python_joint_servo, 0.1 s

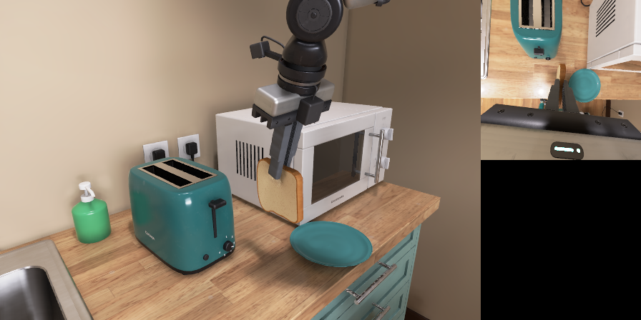R joints 3 13 25 108 -27 47 42, 518 107 244, 33 -13 -94, -9 -99 10, 8. Torso joints 281. Camera 153 505 443, 73 -61 -32, -65 -76 -3
arm.servo_j([0.055, 0.234, 0.445, 1.892, -0.473, 0.816, 0.729])
arm.gripper.move(0.008)
torso.move(0.281)

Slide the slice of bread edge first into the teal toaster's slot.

arm.servo_j([0.060, 0.262, 0.465, 1.774, -0.460, 0.873, 0.672])
arm.gripper.move(0.009)
